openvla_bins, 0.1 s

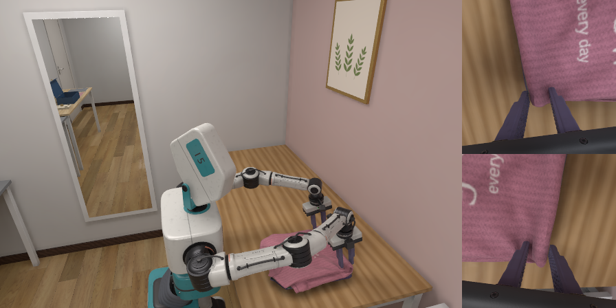R 493 464 1258, 22 86 45, 95 -29 10, 36. L 442 370 1466, 22 86 46, -95 29 -10, 36. Base. Camera 1050, -3 -90 -43

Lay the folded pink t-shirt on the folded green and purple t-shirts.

128 127 128 128 128 128 72 128 128 128 128 128 128 73 128 128 128
